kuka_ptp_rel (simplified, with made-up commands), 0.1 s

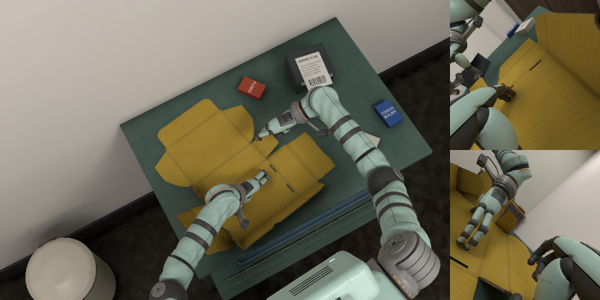R joints 40 34 -7 59 122 -93 -53, 564 -242 838, 12 39 -91, 25 88 41, 29, tips 12 11 90, 13 69 92, 5 36 62. L joints 62 14 -66 71 78 -53 0, 467 -116 777, 1 -2 -100, -25 97 -2, 81, tips 14 32 88, 18 -110 89, 3 -111 90. Torso joints 247. Base. Camera 37 166 2469, 33 -16 -93, -56 -82 -5

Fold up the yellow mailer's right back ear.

R: PTP_REL {A1 0.81, A2 -0.10, A3 -2.64, A4 3.06, A5 -3.97, A6 1.56, A7 4.15}
R: GRIP(27.4)
L: PTP_REL {A1 0.03, A2 -0.08, A3 0.02, A4 -0.16, A5 0.07, A6 0.00, A7 -0.10}
L: SET_thumb({thumb_x -1.6, thumb_y 0.1, thumb_z 0.7})
